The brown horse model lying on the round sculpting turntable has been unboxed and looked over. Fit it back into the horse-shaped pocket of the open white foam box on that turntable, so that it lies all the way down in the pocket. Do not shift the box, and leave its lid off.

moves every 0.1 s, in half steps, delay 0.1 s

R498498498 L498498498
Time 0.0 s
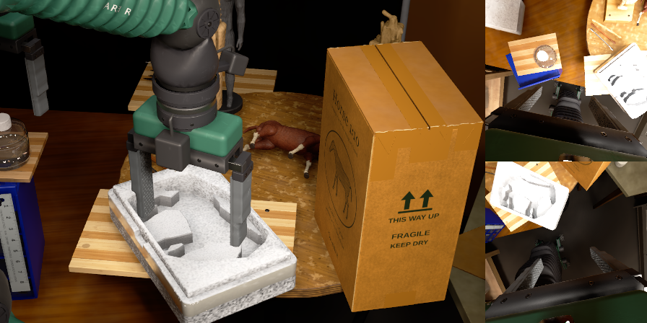C536 R486655431500600500591500458110e435556379 L412664513500600500591500458110e367568455

B501499504
B504496513
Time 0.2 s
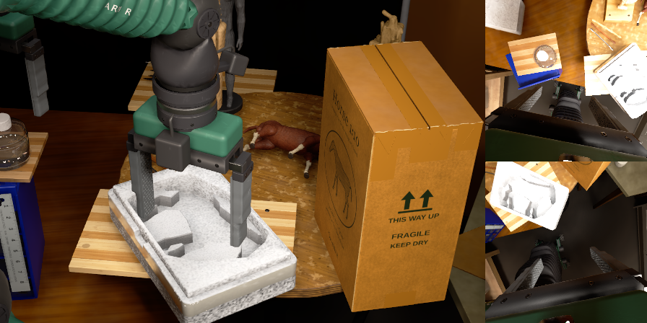C536 R486655431500600500591500458110e436556379 L412664513500600500591500458110e367568455

B509491526
B513487539
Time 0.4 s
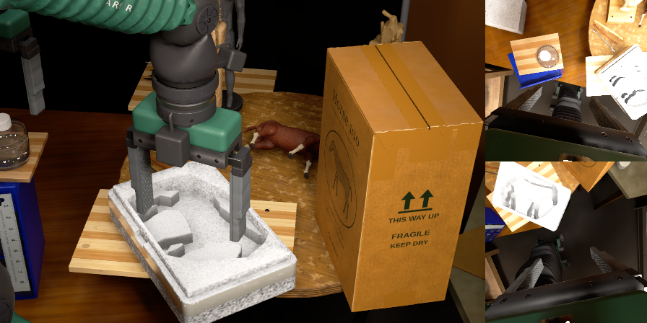C536 R485655436500600500592500461110e438556382 L409663514500600500592500461110e367568455

B517484551
B520481560
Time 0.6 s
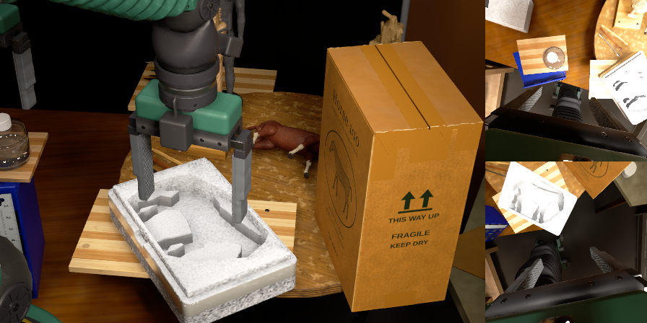C536 R486655445500600500595500468110e443556388 L404664518500600500595500468110e366568456

B522479567
B524478572
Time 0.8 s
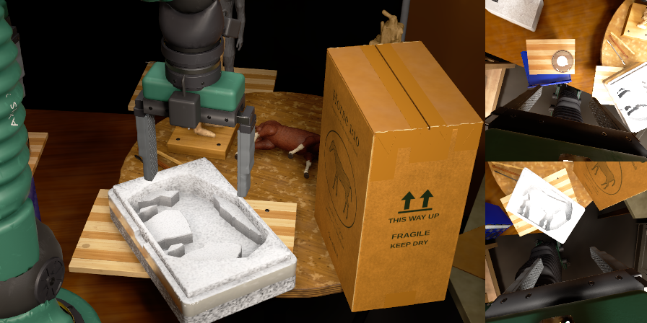C536 R487655458500600500598500478110e449556397 L397664522500600500598500478110e365568456

B525478575
B525478575
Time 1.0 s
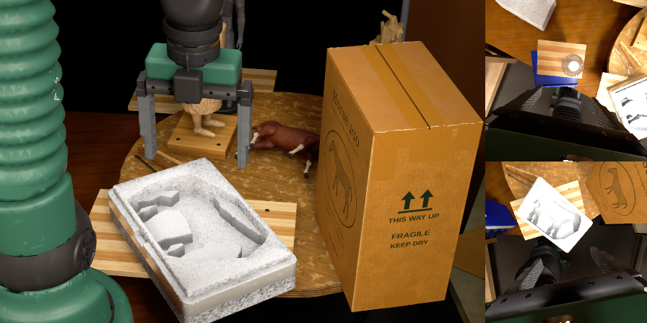C536 R485655472500600500599500489110e454556407 L389664525500600500599500489110e364568456

B524478572
B522479567
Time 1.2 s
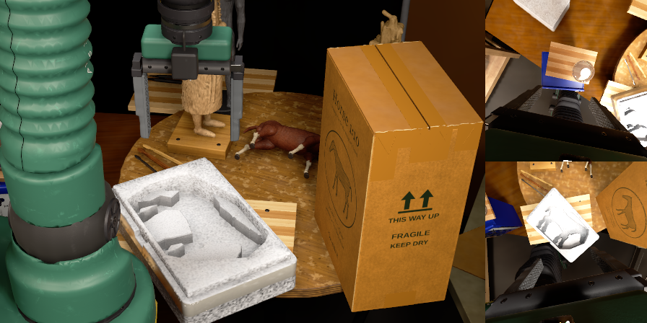C536 R481655486500600500600500500110e458556417 L380664528500600500600500500110e363568457

B520482559
B517485550
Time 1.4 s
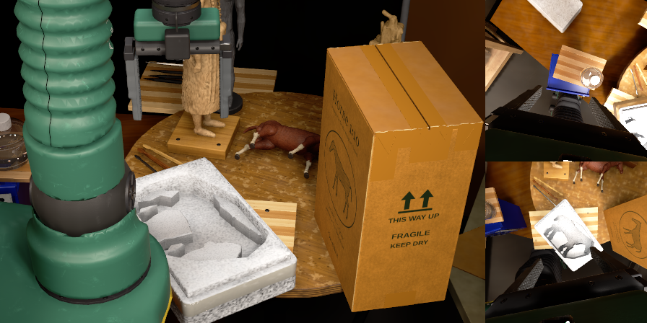C536 R477655497500600499600500510110e460556426 L373664530500600500600500510110e362568457

B513488539
B508492526
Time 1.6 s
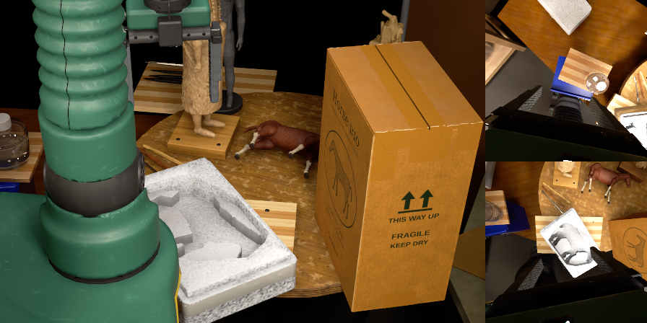C536 R474655504500600499599500516110e461556433 L367664531500600500599500516110e362568457

R496494494 B504496512
hold
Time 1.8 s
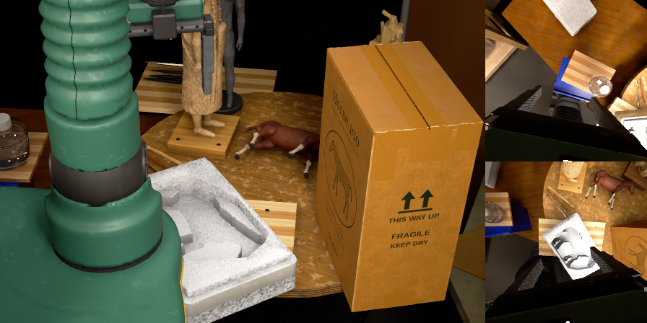C536 R472655507500600499598500518110e462556435 L365664531500600500598500518110e361568457

hold
hold
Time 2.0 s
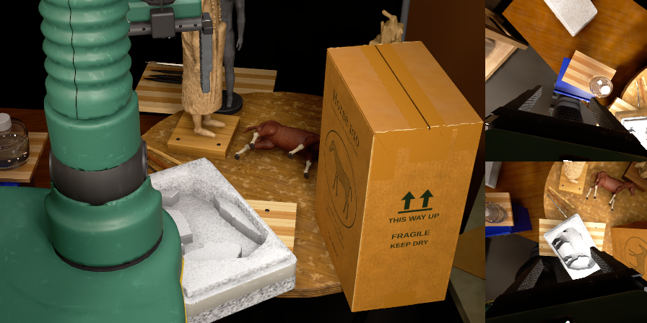C536 R472655506500600500598500518110e462556434 L365664530500600500598500518110e361568457

hold
hold
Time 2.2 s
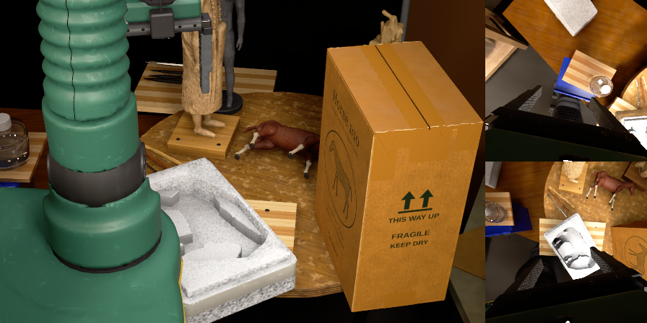C536 R472655506500600500598500518110e462556435 L365664530500600500598500518110e362568457

R511508511500496500500
R521518523500490500500
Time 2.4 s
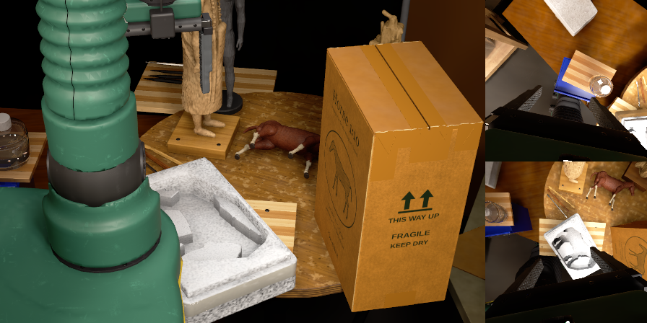C536 R473656507500600500598500519110e462556436 L365664530500600500598500518110e362568457

R534530538500486500500
R543538551500482500500
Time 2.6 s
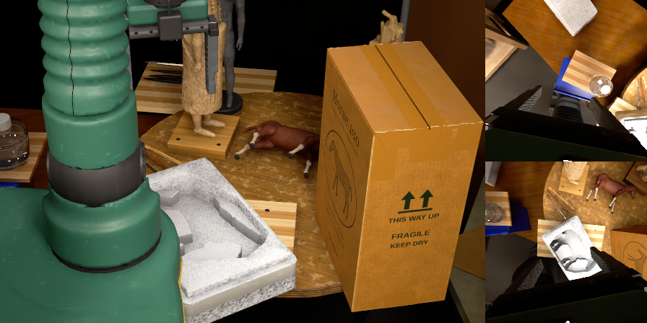C536 R476659511500600499597500524110e462557442 L365664530500600500598500518110e362568457

R554546563502478500500
R560552570502476500492
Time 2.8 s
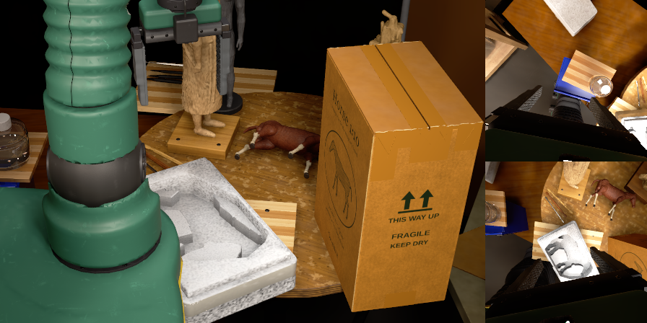C536 R482664517499600499595501531110e462558452 L365664530500600500598500518110e362568457

R565554572502474500500
R565556572502474498493
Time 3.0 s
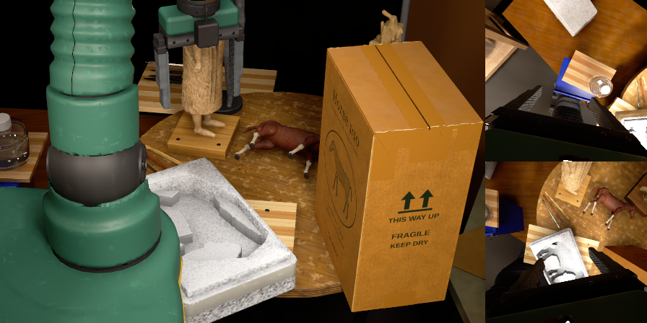C536 R488670525499600499592501540102e464562463 L365664530500600500598500518110e362568457

R565556572502472498500
R562556570502472500492
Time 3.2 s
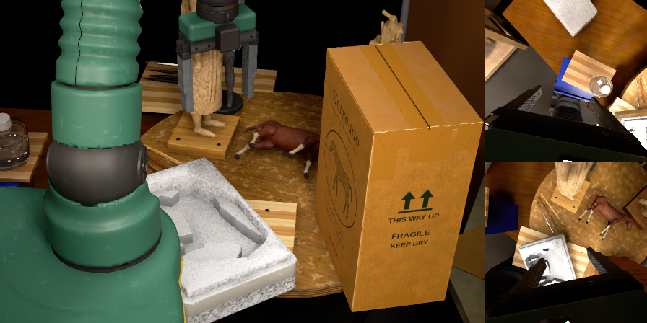C536 R495676533500600498587501549095e467567472 L365664530500600500598500518110e362568457

R562556570504472500500
R564556570504470500492
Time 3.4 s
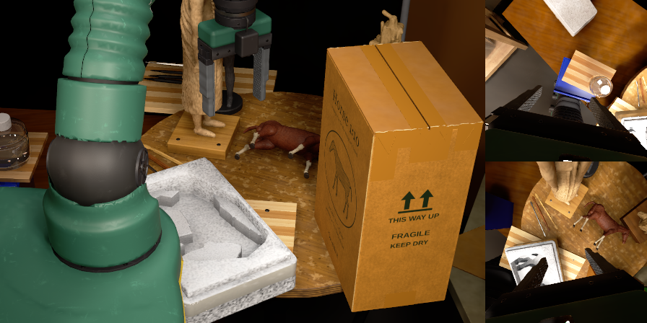C536 R501682540499600499582501557087e472573481 L365664530500600500598500518110e362568457

R564556570504470498500
R562556570502470498497
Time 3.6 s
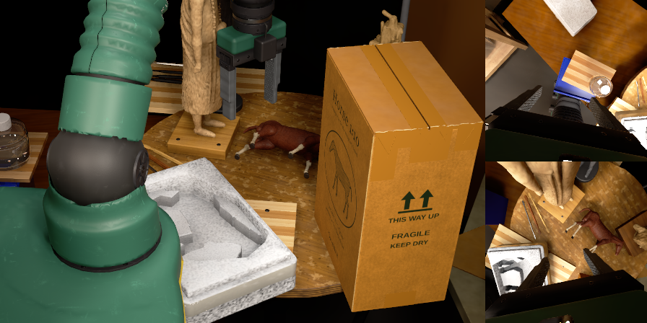C536 R508688548499600499575501566079e477581488 L366664530500600500598500518110e362568457

R562558570502468500500
R562558568504466500500
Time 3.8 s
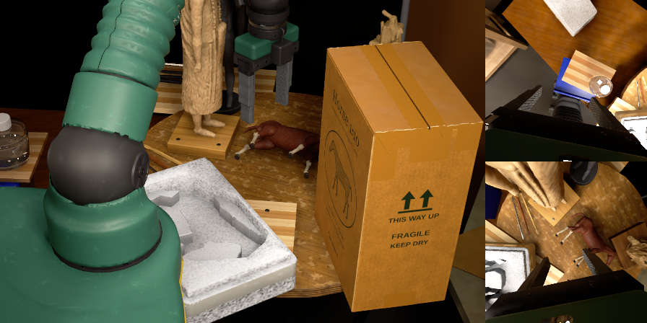C536 R515695555499600498567502574076e482591494 L366664530500600500598500518110e362568457

R558552559504468500500
R549542551504472498500
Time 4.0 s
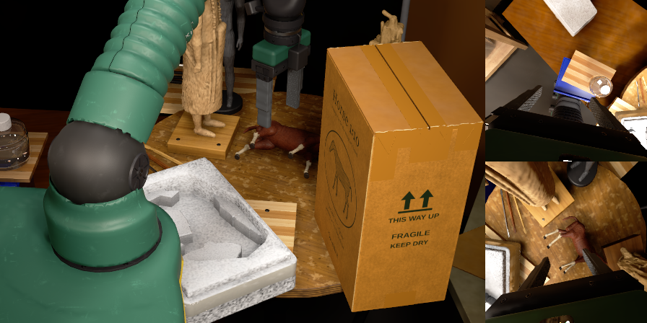C536 R521701562499600499558502581076e488601499 L366664531500600500598500518110e362568457

R536532538504478498500
R524522525502484498500
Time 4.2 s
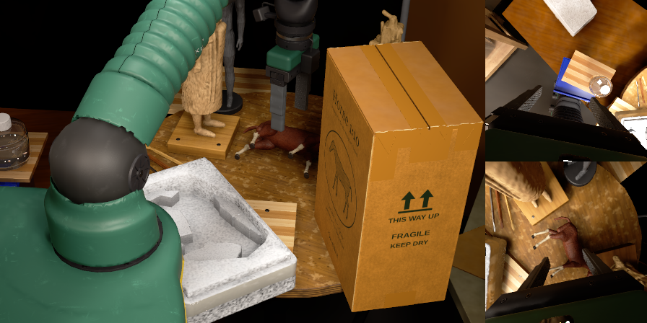C536 R526705566500600499551501586076e491610501 L366664531500600500598500518110e362568457

R511508511502492500500
hold
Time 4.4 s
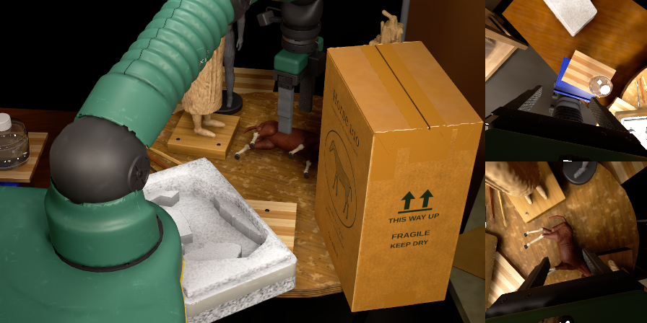C536 R527707568500600499548501588076e492614502 L366664531500600500598500518110e362568457

hold
hold
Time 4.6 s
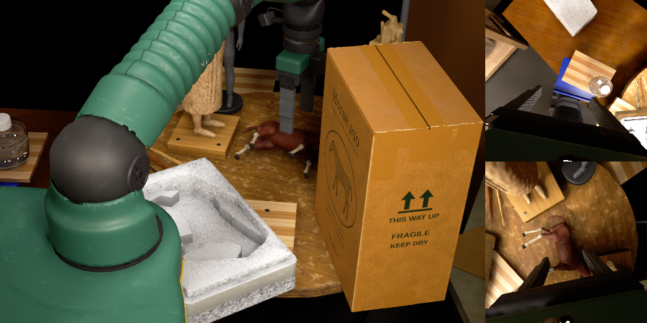C536 R527707568499600500548501588076e492614502 L366664530500600500598500518110e362568457

hold
hold
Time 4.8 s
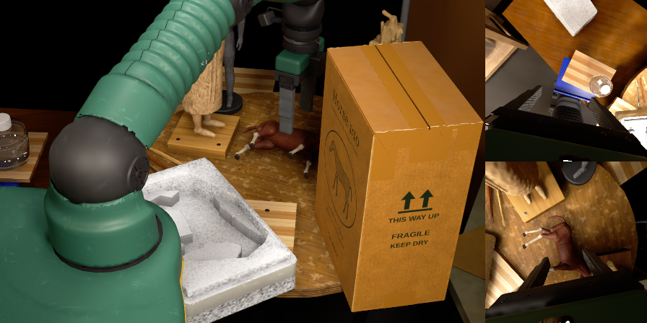C536 R527707568500600500548500588076e492614502 L365664530500600500598500518110e362568457

R496494496
R496492496
hold
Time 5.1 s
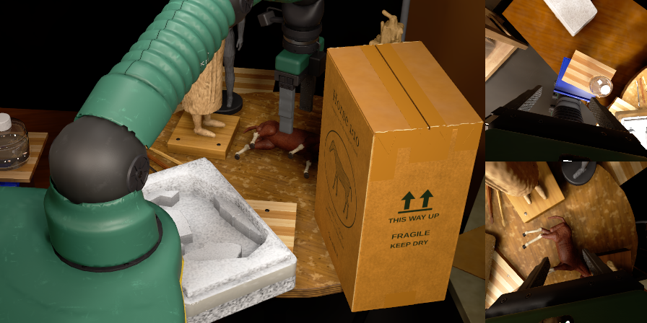C536 R527706568500600500548500588076e492613502 L366664530500600500598500518110e362568457

hold
hold
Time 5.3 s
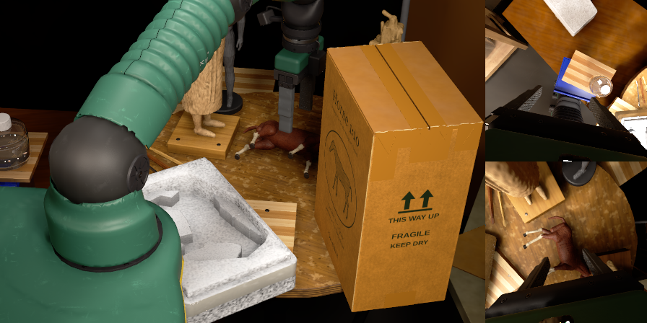C536 R527706568500600500548500588076e492613502 L365664530500600500598500518110e362568457

R496518498500498500500
R494540498
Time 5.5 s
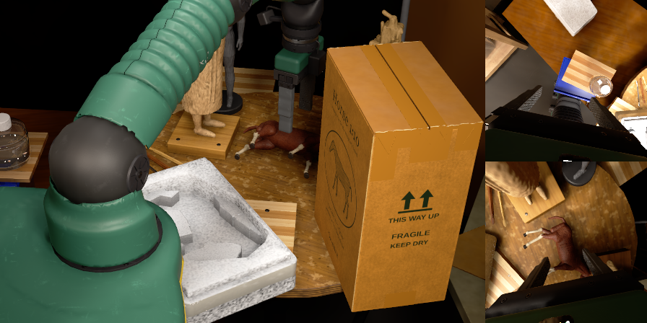C536 R527707568500600500548500588076e492614502 L365664530500600500598500518110e362568457

R496552498
R498550498
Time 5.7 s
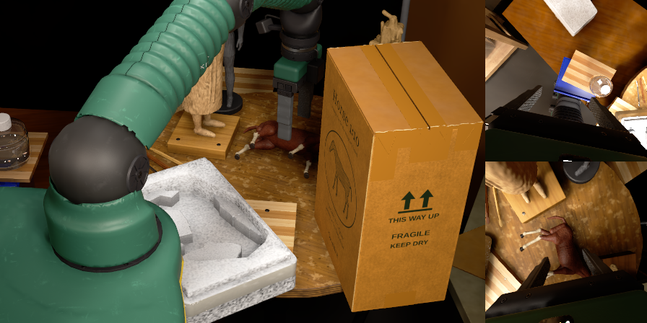C536 R526713568499600500547501588076e492618503 L365664530500600500598500518110e362568457

R498538498502498498500
R498522498
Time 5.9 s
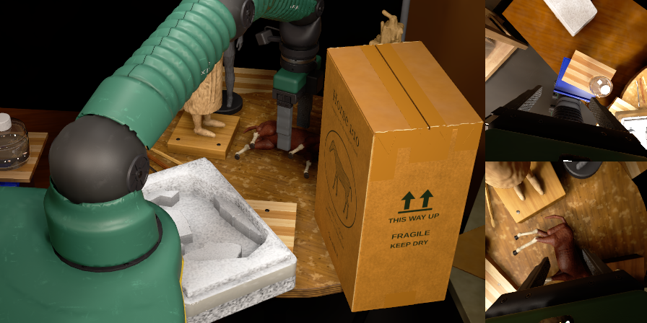C536 R526718568500600500547500588076e493621503 L366664531500600500598500518110e362568457

R498506496
hold
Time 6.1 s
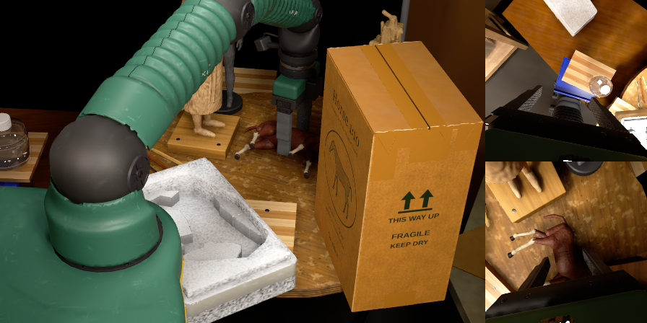C536 R526720568500600500546500589076e492621503 L366664530500600500598500518110e362568457

R498496496
R498496496500502500460
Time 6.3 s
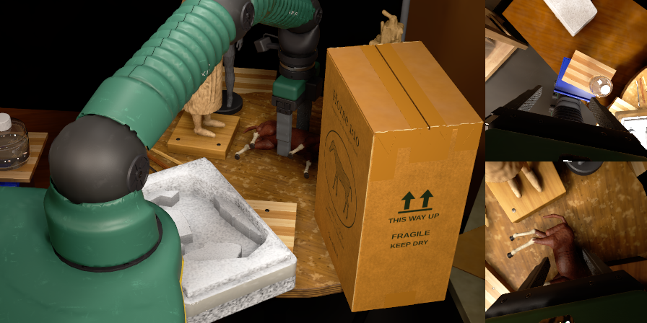C536 R526720568500600500546500589076e492621503 L365664530500600500598500518110e362568457

R498496496500500500460
R498496498500500500460
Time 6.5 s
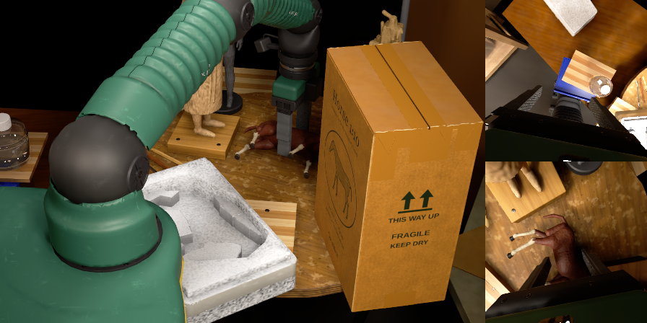C536 R526720568500600500547500588058e492621503 L366664530500600500598500518110e362568457

R498496498500500500460
R498496496500500500490
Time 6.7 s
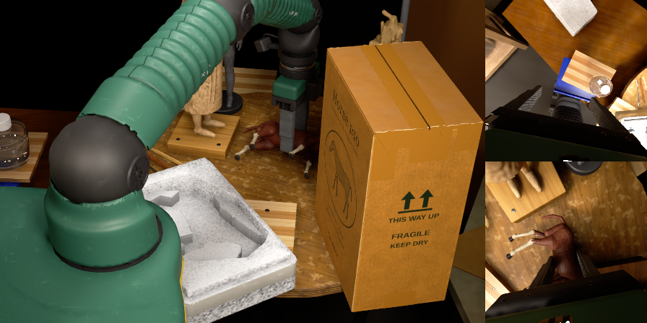C536 R526720568500600500547500588049e492622503 L366664530500600500598500518110e362568457

R498496496500500500490
R498496496500500500490
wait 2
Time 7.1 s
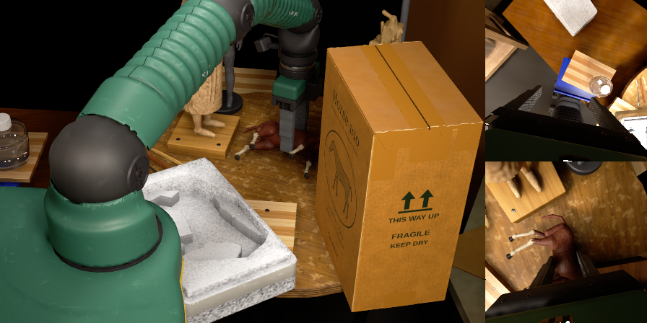C536 R526720568500600500547500588049e492621503 L366664530500600500598500518110e362568457

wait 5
R498496494
hold
hold
